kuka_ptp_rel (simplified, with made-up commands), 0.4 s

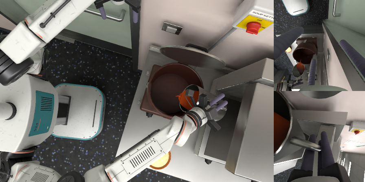R joints 127 2 51 57 -43 -22 57, 878 138 449, 74 55 -40, -22 75 62, 19. L joints 166 -18 -50 87 63 -120 -5, 456 419 524, 0 0 -100, 0 100 0, 116. Torso joints 787. Camera 552 52 1248, -1 10 -99, 99 11 1

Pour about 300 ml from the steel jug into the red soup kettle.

R: PTP_REL {A1 4.40, A2 -1.13, A3 -6.49, A4 5.85, A5 -3.89, A6 8.84, A7 2.85}
R: GRIP(0.0)
